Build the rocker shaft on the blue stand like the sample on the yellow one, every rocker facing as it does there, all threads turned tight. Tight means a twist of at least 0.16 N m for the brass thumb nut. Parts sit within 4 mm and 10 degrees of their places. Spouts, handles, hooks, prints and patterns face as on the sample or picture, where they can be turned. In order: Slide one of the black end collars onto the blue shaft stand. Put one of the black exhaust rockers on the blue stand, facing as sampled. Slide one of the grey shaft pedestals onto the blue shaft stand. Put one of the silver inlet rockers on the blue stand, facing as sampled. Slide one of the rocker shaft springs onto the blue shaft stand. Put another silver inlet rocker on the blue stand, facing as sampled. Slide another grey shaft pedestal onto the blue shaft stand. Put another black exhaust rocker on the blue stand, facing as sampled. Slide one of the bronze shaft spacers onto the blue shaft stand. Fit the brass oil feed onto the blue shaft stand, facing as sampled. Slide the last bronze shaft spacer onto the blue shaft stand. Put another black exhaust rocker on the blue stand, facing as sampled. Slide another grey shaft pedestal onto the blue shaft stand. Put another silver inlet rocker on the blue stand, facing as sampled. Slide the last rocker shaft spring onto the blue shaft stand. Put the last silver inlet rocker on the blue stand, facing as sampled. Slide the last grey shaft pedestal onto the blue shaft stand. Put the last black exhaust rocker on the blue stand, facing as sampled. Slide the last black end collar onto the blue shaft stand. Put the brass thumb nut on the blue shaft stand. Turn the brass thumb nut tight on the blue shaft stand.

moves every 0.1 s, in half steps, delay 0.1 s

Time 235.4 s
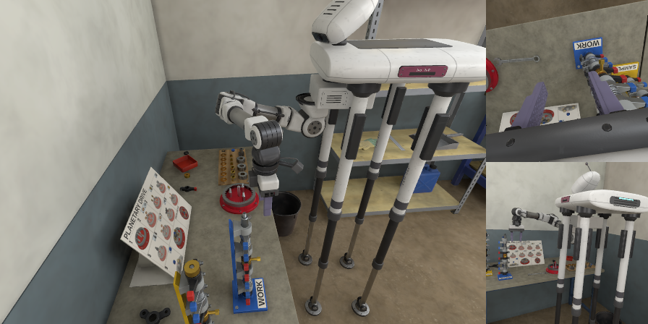C533 R514631392499600500512500401063e487584475

R472518613502532496533
R466520609500534496500
R463522609500534496500
R459522606501532497500
R457526603501532497500
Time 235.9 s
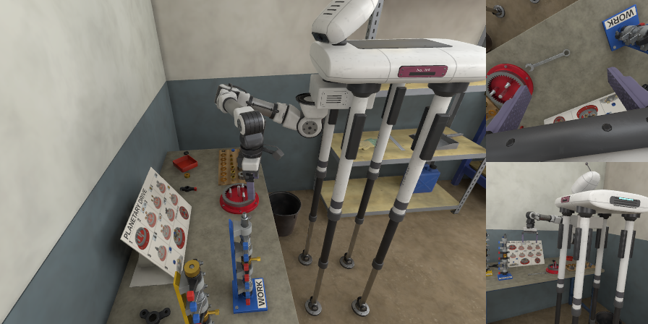C533 R506636421502600499482499402104e483586506

R453530601501534497500
R449534598502534499500
R446536596502534499500
R444540592502532499500
R442544589500532500500
